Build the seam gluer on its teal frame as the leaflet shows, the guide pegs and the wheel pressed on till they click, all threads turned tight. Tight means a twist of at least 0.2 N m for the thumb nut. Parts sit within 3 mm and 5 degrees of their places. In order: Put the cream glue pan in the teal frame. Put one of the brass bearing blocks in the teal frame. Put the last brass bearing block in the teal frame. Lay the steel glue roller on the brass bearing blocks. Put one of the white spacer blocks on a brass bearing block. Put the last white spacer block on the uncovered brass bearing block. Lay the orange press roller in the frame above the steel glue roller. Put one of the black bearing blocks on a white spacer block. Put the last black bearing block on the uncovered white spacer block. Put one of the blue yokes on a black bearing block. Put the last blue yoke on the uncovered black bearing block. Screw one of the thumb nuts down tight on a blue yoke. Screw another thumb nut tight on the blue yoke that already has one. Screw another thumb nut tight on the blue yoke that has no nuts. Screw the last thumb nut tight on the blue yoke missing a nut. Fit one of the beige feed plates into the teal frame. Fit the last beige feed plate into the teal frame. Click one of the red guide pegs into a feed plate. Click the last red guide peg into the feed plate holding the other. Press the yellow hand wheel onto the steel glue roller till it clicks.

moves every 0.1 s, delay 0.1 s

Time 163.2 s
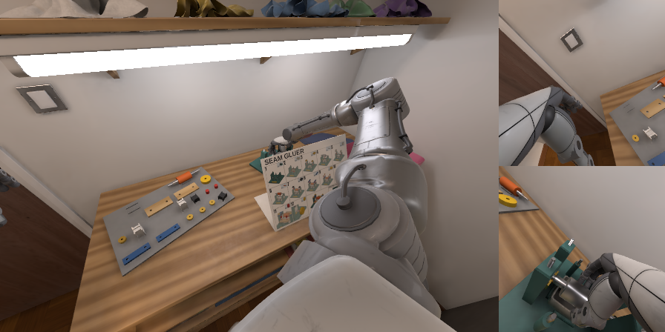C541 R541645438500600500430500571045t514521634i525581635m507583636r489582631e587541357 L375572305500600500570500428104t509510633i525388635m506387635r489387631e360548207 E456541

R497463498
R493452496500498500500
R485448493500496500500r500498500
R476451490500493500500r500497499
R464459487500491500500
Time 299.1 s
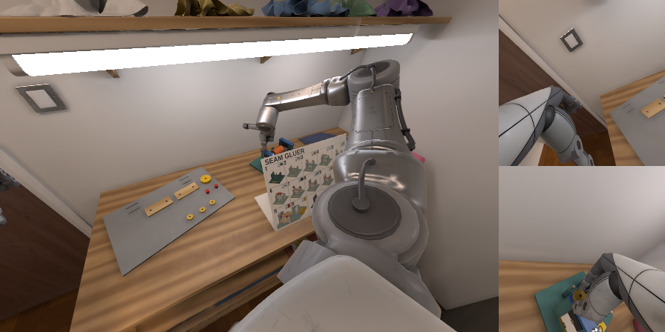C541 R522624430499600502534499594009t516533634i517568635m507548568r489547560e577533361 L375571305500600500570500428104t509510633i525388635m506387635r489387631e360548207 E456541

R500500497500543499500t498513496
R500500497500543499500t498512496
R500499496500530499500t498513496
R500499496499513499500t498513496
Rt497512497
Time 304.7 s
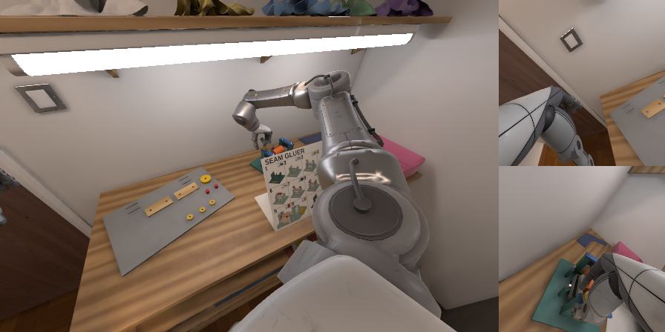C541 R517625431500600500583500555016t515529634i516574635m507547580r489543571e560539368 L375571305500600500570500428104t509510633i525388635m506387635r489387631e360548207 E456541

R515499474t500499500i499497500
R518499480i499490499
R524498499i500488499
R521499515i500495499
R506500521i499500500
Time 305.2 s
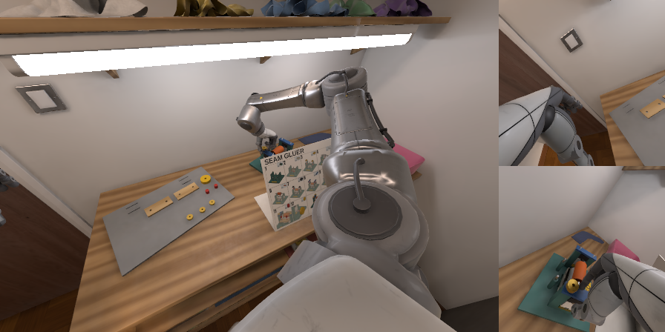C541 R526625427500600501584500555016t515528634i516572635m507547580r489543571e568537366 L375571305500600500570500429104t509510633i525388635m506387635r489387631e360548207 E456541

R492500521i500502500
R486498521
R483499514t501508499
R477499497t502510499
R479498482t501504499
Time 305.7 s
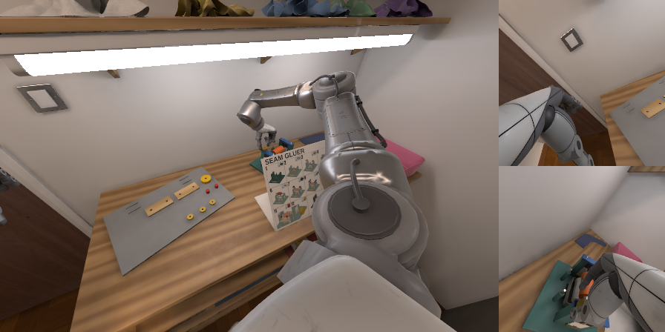C541 R521625435500600499584500555017t515527634i516573635m507548580r489543571e560540368 L375571305500600500570500428104t509510633i525388635m506387635r489387631e360548207 E456541

R493497476t500501500
R508497476t500499500
R514499475
R518499481t500499500i499489499
R524498499i500488498
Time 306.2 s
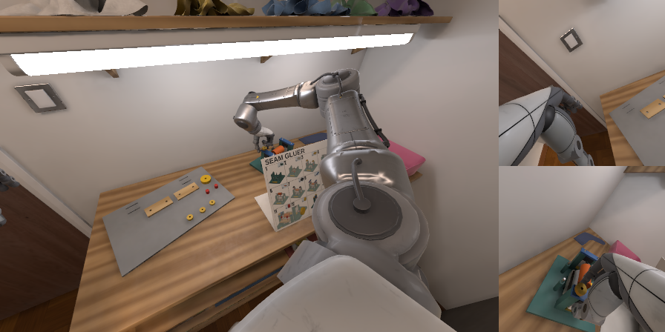C541 R521625425500600501583500555019t515528634i516580636m507547580r489543571e566537366 L375571305500600500570500428104t509510633i525388635m506387635r489387631e360548206 E456541

R522499514i500495499
R506500520i499500500
R491499521i500502501
R486498521
R483498515t501507499
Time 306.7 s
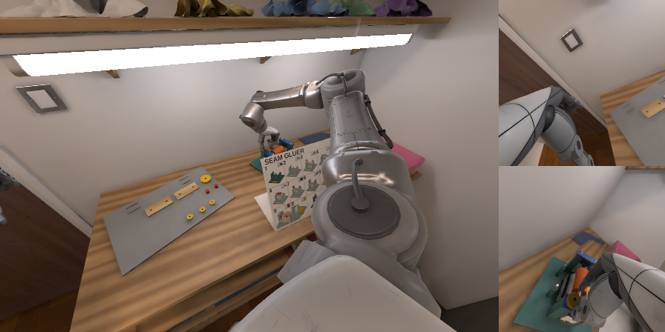C541 R524625433500600499583500555024t514520635i516573636m507547580r489543571e563540368 L375571305500600500570500428104t509510633i525388635m506387635r489387631e360548207 E456541

R477499498t502509499
R478498482
R494498476t500501500e501494499
R509498476
R514499475t500499500
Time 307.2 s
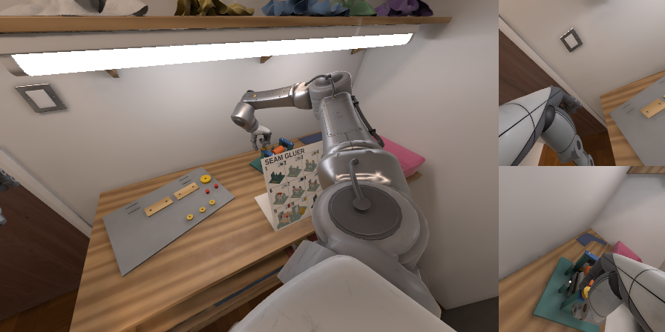C541 R518625429500600501583499555018t515529634i518579637m507547580r489543571e562538367 L375571305500600500570500428104t509510633i525388635m506387635r489387631e360548207 E456541

R518499480i499490498
R524498499i500488498
R522499515
R506499521i499500500
R491499521
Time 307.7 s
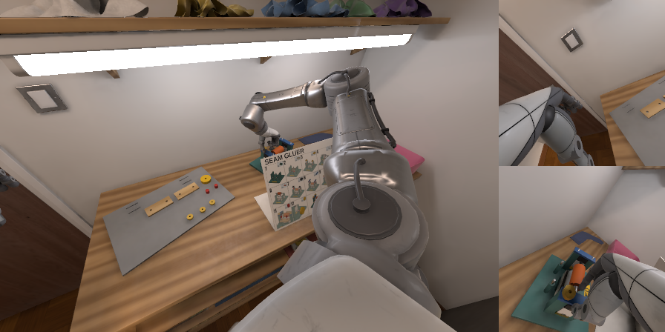C541 R527625429500600500584500555015t515528634i516571635m507547580r489543571e567537366 L375571305500600500570500429104t509510633i525388635m506387635r489387631e360548207 E456541

R486498521t500502500
R484499514t501508499i500501500
R477500497t501509499
R478499482
R493497477t500501500
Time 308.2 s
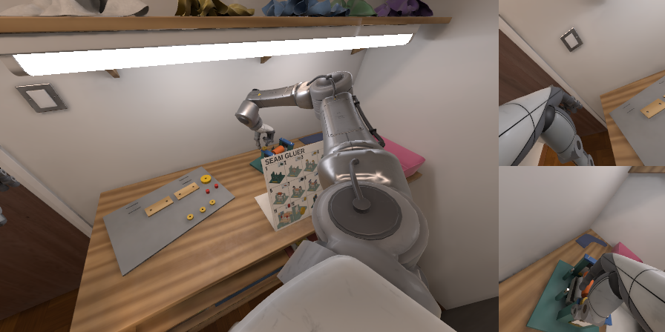C541 R520625434500600499584500555016t515528634i516573635m507547580r489543571e560540368 L375571305500600500570500428104t509510633i525388635m506387635r489387631e360548207 E456541

R508497476t500499500
R515499475
R518498480i499490499
R524497499i500488499
R525499511i500495499
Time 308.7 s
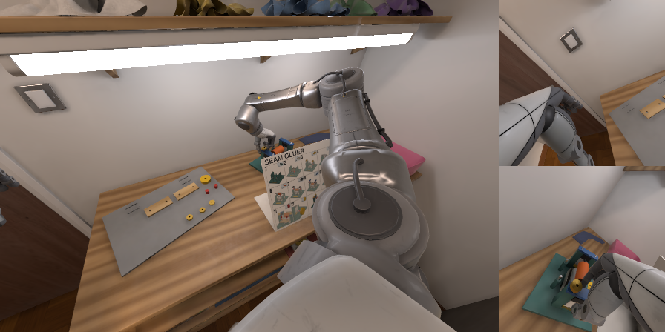C541 R522625424500600501583500555017t515528634i516576636m507547580r489543571e566537366 L375571305500600500570500428104t509510633i525388635m506387635r489387631e360548207 E456541

R515500509i499500500
R505500503i500502500
hold
hold
hold
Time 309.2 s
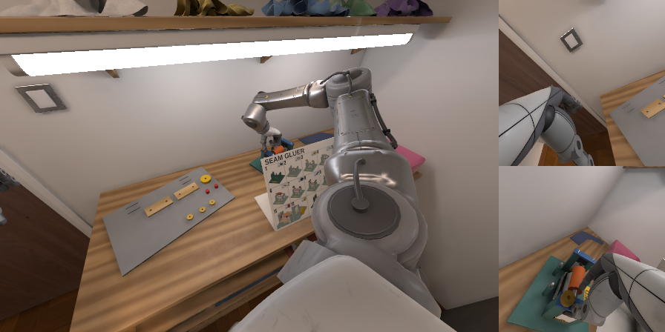C541 R528625428500600500584500555016t515528634i516573635m507547580r489543571e569537365 L375571305500600500570500428104t509510633i525388635m506387635r489387631e360548207 E456541

R494498506
R488499515
R485499520
R484499520
R479499506t502510499
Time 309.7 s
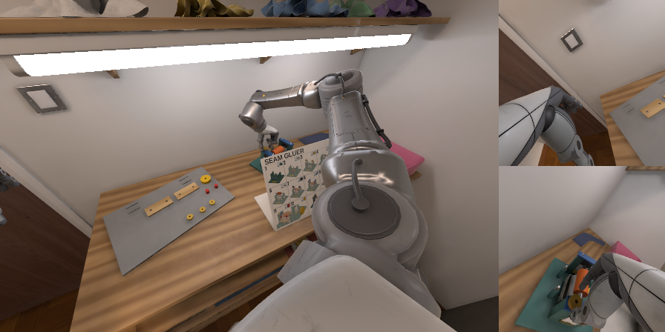C541 R524625434500600500583500555024t514520635i516573635m507547580r489543571e562540368 L375571305500600500570500429104t509510633i525388635m506387635r489387631e360548208 E456541

R475499488t502508499
R487498477t500502500
R504498475t500499500
R514498476e514493496
R517499476e514491495
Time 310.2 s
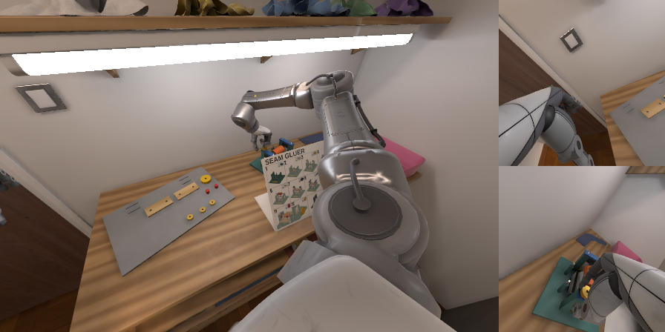C541 R518625429500600501583499555019t515529634i518580636m507547580r489543571e562539367 L375571305500600500570500428104t509510633i525388635m506387635r489387631e360548206 E456541

R520497491i499488499e512496496
R524498509i500492499
R514500520i500498500
R497500521i500501500
R487499520
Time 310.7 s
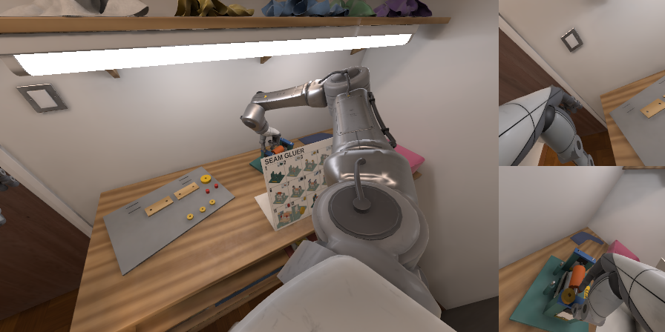C541 R527625429500600500584500555015t515528634i516572635m507547580r489543571e568537366 L375571305500600500570500429104t509510633i525388635m506387635r489387631e360548208 E456541

R485498519t501506500i500501500
R479499505t502509499i500501500
R475499488t501508499
R487498478t500502500
R503497476t500499500
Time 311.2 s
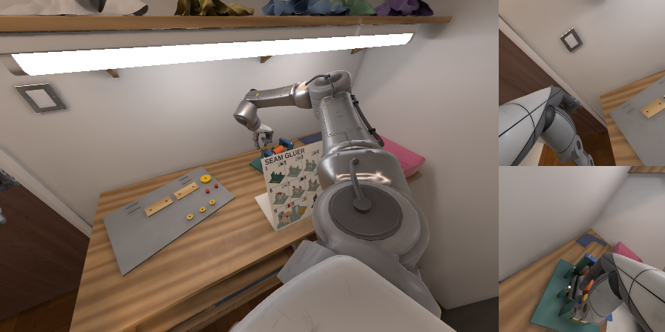C541 R517625432500600500583500555015t515529634i516573635m507547580r489543571e559539368 L375571305500600500570500428104t509510633i525388635m506387635r489387631e360548207 E456541

R514498476
R517499476
R521498490i499488498
R525498509
R514500520i500498500
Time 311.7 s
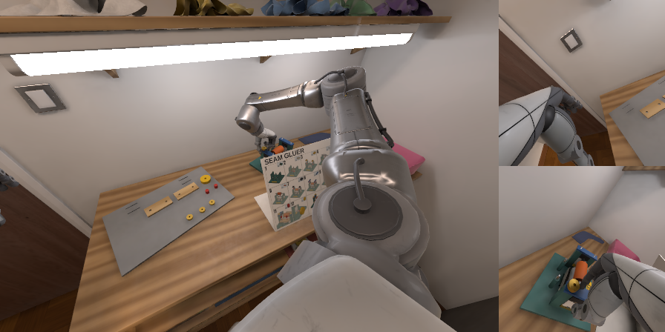C541 R525624426500600501583500555016t515528634i516573635m507547580r489543571e568537366 L375571305500600500570500428104t509510633i525388635m506387635r489387631e360548207 E456541

R496500521i500501501
R487499520
R485498519
R479499505t502510499
R475499487t502509500
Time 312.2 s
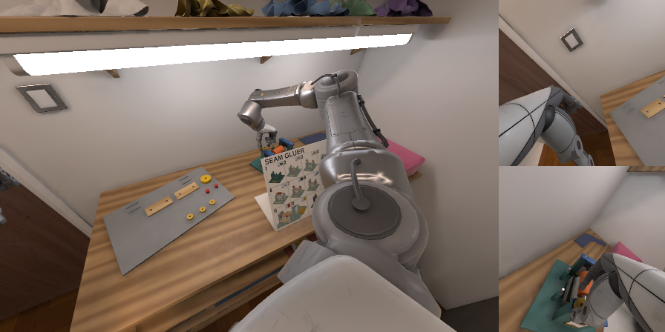C541 R522625436500600499584500555019t514525634i516574636m507547580r489543571e560540368 L375571305500600500570500429104t509510633i525388635m506387635r489387631e360548207 E456541

R487498477t500502500
R503497476t500499500
R513498477
R518499475
R526498486i495490498e513495496
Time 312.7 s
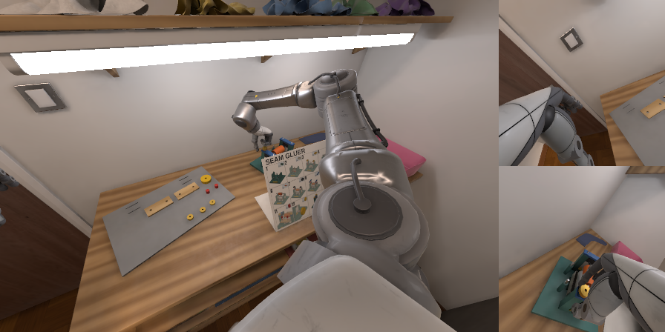C542 R520625426500600501583499556021t515528634i518584637m507547580r489543571e566537365 L376571304500600499570499428104t509510633i525388635m506387635r489387631e361547206 E456541

R526496506i499489498
R513499519i500496499
R495502522i501500500
R486501522i500502500
R485498520
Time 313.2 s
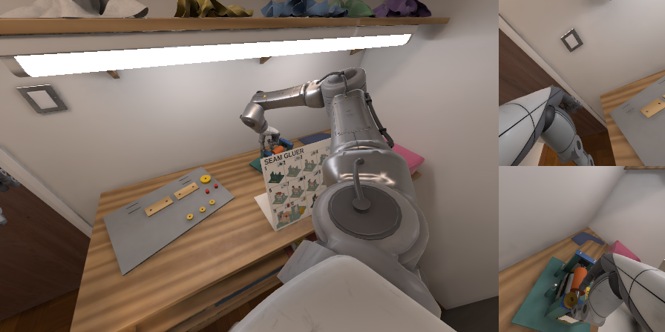C541 R525625432500600499583500555023t514521635i517572635m507547580r489543571e563539367 L375571305500600500570500429104t509510633i525388635m506387635r489387631e360548207 E456541

R480498504t502509499
R476498486
R487497477t500501500
R503497476
R513499476t500499500
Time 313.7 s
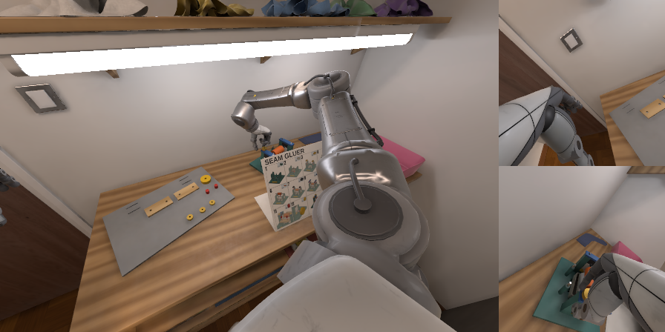C541 R517625430500600501583500555018t515529634i517577636m507547580r489543571e561538367 L375571305500600500570500428104t509510633i525388635m506387635r489387631e360548207 E456541

R516500475i499493499
R514498486i499487499
R512497503i500490499
R504499515i500497500
R495501517499498500500i500501500
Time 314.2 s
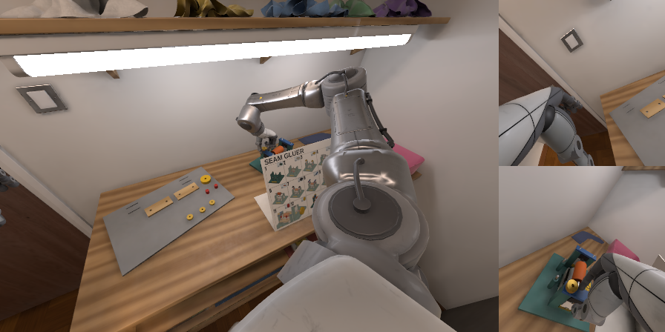C541 R524625426500600500583500555015t515528634i516571635m507547580r489543571e566538367 L375571305500600500570500429104t509510633i525388635m506387635r489387631e360548208 E456541

R494500510500487500500i500503500
R497498502500474500500
R501497497501467500500
R502497497501467501500
R501498498501479501500
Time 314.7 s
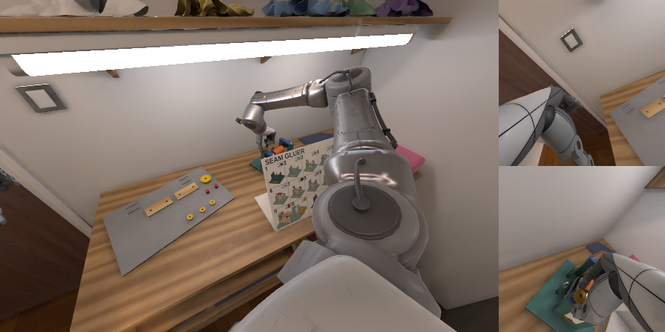C541 R522625430501600499563500578016t515528634i517574635m507547580r489543571e571536364 L375571305500600500570500428104t509510633i525388635m506387635r489387631e360548207 E456541

R500499499500492500500
R499499499500498500500
hold
hold
hold
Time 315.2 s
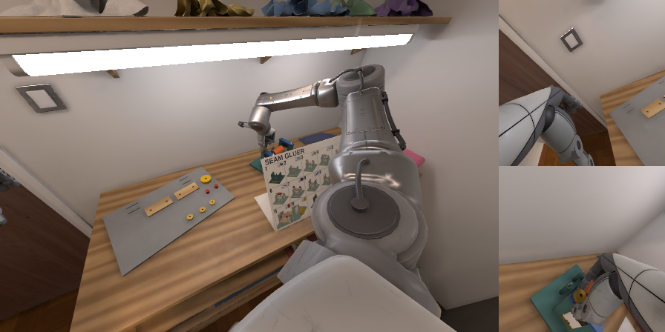C541 R522625430500600500547500588016t515528634i517574635m507547580r489543571e575535362 L375572305500600500570500428104t509510633i525388635m506387635r489387631e360548207 E456541

hold
R500499499t500501500
R500499500t501504500i500496500
hold
Rt501504500i500496500
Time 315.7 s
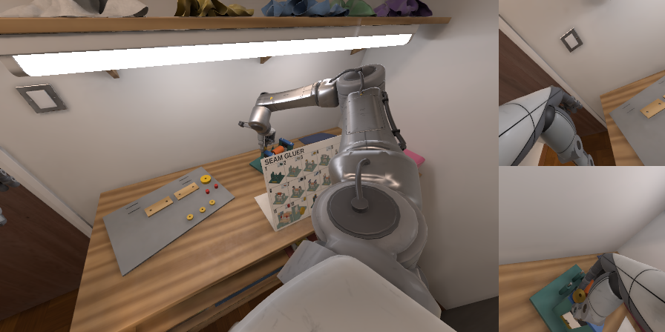C541 R522625430500600500547500588013t515530634i517572635m507547580r489543571e575535363 L375571305500600500570500428104t509510633i525388635m506387635r489387631e360548207 E456541

Rt500498500i500496500
Rt501515496i502485496m500500499r500500498
Rt503532488i505469487m500500496r500500497
Rt505544479i508458477r500500497
Rt505542478i507460477m500500497r500500497
Rt506543478i506459477m500500497r500500497
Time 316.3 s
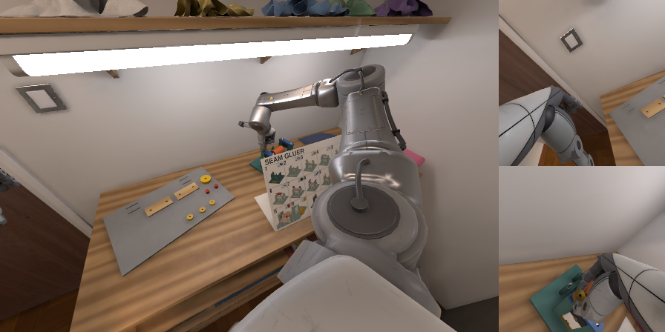C541 R522625430500600500547500588008t516534634i518568635m507548576r489543568e575535363 L375571305500600500570500428104t509510633i525388635m506387635r489387631e360548207 E456541

Rt505542479m500500497r500500497
Rt505540480m500500497r500501497
Rt505539480i508459477m500500497r500501497
Rt505539480m500500497r500501497
Rt505539480m500500497r500501497
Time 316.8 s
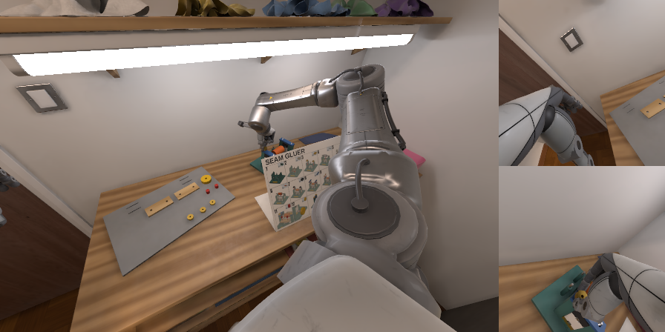C541 R521625430500600500547500588005t516536633i517567635m507548572r489544563e575535362 L376571305500600500570500428104t509510633i525388635m506387635r489387631e360548207 E456541

R500498498500500500500t505539480m500500497
Rt505539480m500501498r500501498
Rt504538480r500502499
Rt504537481m500501499
Rt503532484i507464481
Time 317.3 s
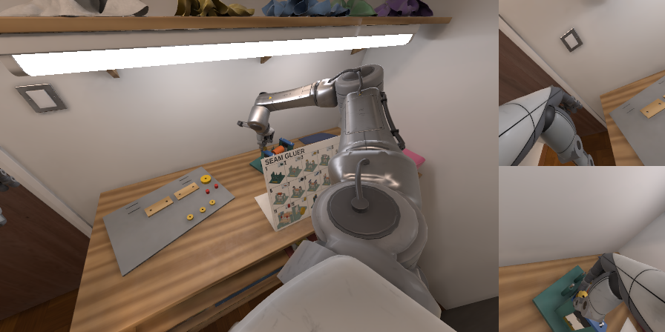C541 R521625430499600500547500588004t517538633i517567635m507549568r489547560e575535363 L375571305500600500570500428104t509510633i525388635m506387635r489387631e360548207 E456541

Rt501514495i502484494r500499500
Rt500499500i500501500m500499501
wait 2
Rt500500499i500499500
Rt500499500i500501500
Rt500497500i500503500
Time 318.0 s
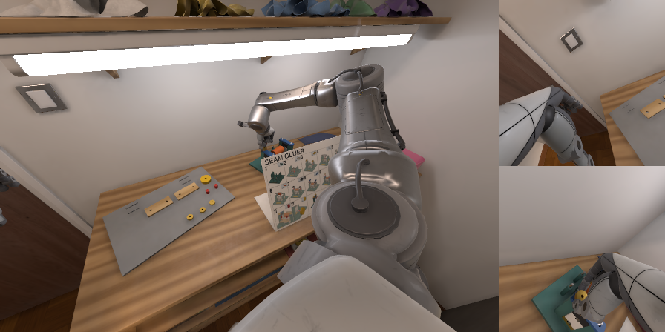C541 R521625430500600500547500588009t516534633i517571635m507548569r489546560e575535363 L375571305500600500570500428104t509510633i525388635m506387635r489387631e360548207 E456541

hold
Rt500498499
Ri500500499
Rt500501500i500498500
Rt500499501m500500501r500499502
Rt499497501i499500500m500499506r500499506
Rr500499506
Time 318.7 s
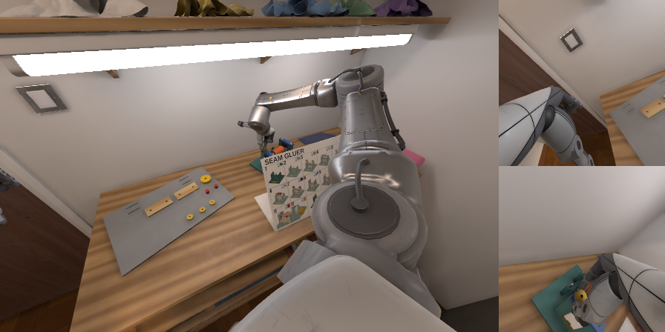C541 R521625430500600500547500588012t516531633i517572635m507548569r489545561e574535363 L375571305500600500570500428104t509510633i525388635m506387635r489387631e360548207 E456541

Ri500501500m500500502r500499504
Rm500500502r500499503
Rt500499501m499501504r500499503
Rr500499503
Rt500499501i500500501m500500502r500500503
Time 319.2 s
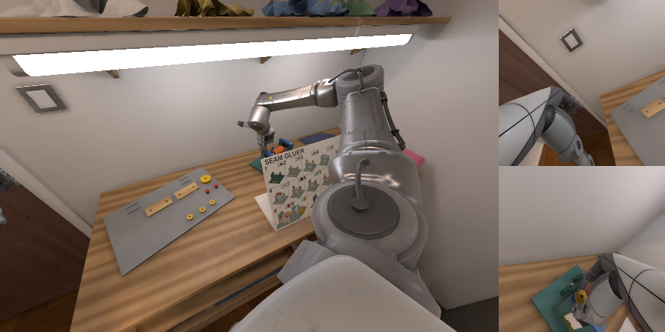C541 R521625430500600500547500588015t515529633i517573635m507547575r489544568e574535363 L375571305500600500570500428104t509510633i525388635m506387635r489387631e360548207 E456541

Rm500500502
Ri499500500m500500502
R499499499m500500502
R500499499500497500500m500500502
R503498498500487500500
R505498498500477500500
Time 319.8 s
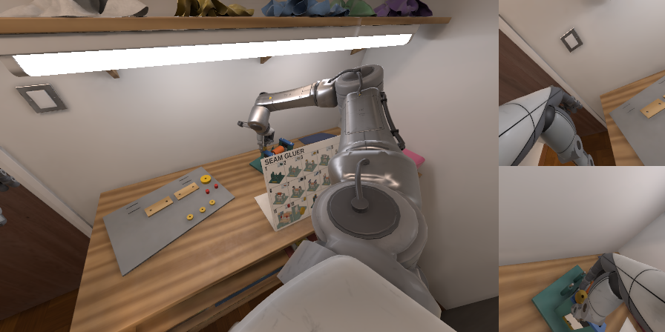C541 R521625430500600500546500589016t515528634i516574635m507547579r489544571e575535363 L375571305500600500570500428104t509510633i525388635m506387635r489387631e360548207 E456541

R503498498500473500500
R501498498500477500500
R500498498501487500500
hold
hold
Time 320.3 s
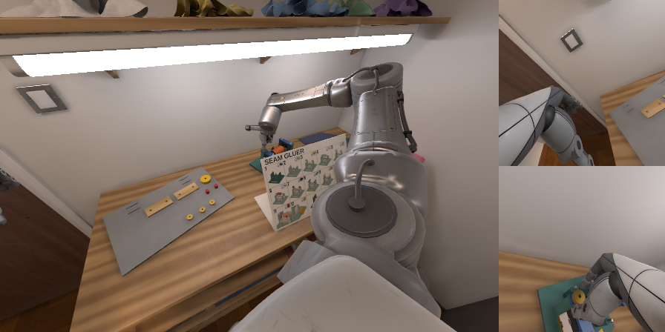C541 R522625430501600500510500599017t515528634i516574635m507547580r489544571e582533359 L375571305500600500570500428104t509510633i525388635m506387635r489387631e360548207 E456541

hold
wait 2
Rt500502500i500499500
R500500498t501505500i500495500
Rt501506500
Rt501505500i500495500
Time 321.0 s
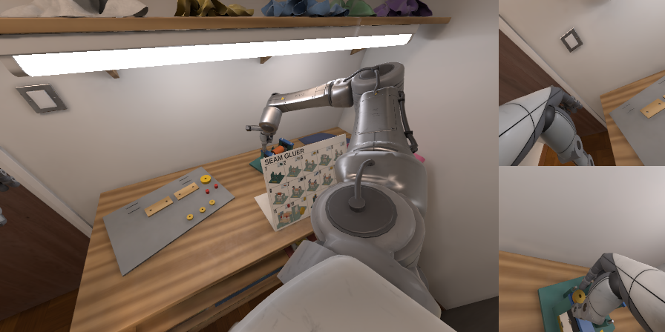C541 R522625430500600500511500599012t515531634i516571636m507547580r489544571e582533359 L375571305500600500570500428104t509510633i525388635m506387635r489387631e360548207 E456541

Rt500501500i501494500
Rt502516495i503483495m500500499r500500499
Rt504533486i506468485m500500496r500500497
Rt506545476i509457475
Rt506544477i508459476m500500497r500500497
Rt506545477i509458476m500500497r500500497
